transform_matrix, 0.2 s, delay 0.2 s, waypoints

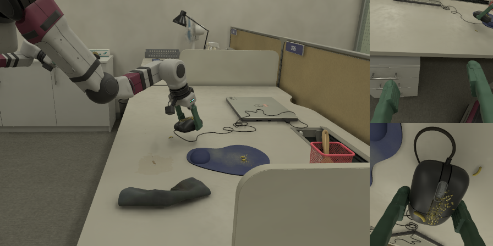R 571 -302 70, 40 -2 -91, 6 100 0, 62. L 494 307 173, 49 -71 -50, -63 -69 36, 100. Camera -264 -992 435, 72 62 -32, 65 -76 2
right matrix: -0.913 0.060 0.403 0.571 0.055 0.998 -0.024 -0.302 -0.404 0.001 -0.915 0.070; gripper: 0.062
left matrix: 0.603 -0.627 0.493 0.494 -0.136 -0.690 -0.711 0.307 0.786 0.362 -0.501 0.173; gripper: 0.100

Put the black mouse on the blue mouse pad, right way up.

right matrix: -0.912 0.053 0.407 0.566 0.048 0.999 -0.024 -0.397 -0.407 -0.002 -0.913 0.070; gripper: 0.054
left matrix: 0.603 -0.627 0.493 0.494 -0.136 -0.690 -0.711 0.308 0.786 0.361 -0.502 0.173
